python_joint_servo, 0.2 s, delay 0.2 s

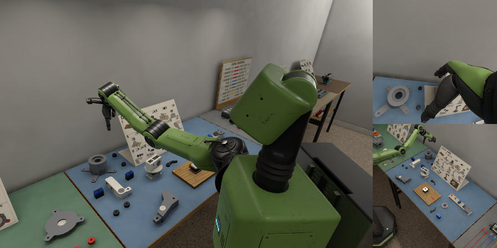R joints 63 50 47 -88 35, 530 -690 293, 1 0 -100, 24 -97 0, 96, tips 15 -12 123, 23 103 125, 7 106 125, -10 40 66. Torso joints 712. Base. Camera 261 326 826, -10 -88 -46, -99 8 6
arm.servo_j([1.104, 0.868, 0.826, -1.528, 0.619])
arm.gripper.move(0.096)
arm.move_thumb(0.015, -0.012, 0.123)
arm.move_index(0.023, 0.103, 0.125)
arm.move_middle(0.007, 0.106, 0.125)
arm.move_ring(-0.010, 0.040, 0.066)
torso.move(0.712)
base.move(0.000, 0.000, 0.000)

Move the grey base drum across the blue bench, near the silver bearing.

arm.servo_j([1.099, 0.873, 0.838, -1.538, 0.620])
arm.move_thumb(0.016, -0.012, 0.123)
arm.move_index(0.024, 0.106, 0.124)
arm.move_ring(-0.010, 0.040, 0.065)
base.move(0.062, 0.000, 0.010)
